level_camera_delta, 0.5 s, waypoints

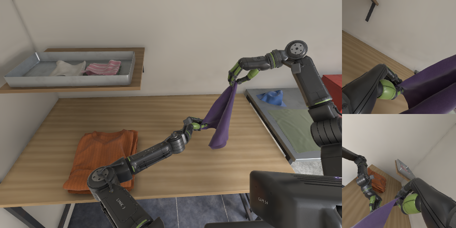R 258 373 629, -42 91 4, -90 -42 9, 0, tips 13 50 120, 19 56 126, 4 56 126, -13 49 122, -28 52 109. L 172 604 646, 91 27 32, 34 0 -94, 0, tips 13 -41 125, 22 -51 126, 2 -48 126, -13 -47 122, -28 -49 109. Base. Camera 777, 1 65 76, 100 -1 0

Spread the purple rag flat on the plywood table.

R516517482499503498501t506518490i501481492m501491496r500500500l500501500 L452479481493506521500t506468484i496520491m503510495r500500500l500499500 B500500500
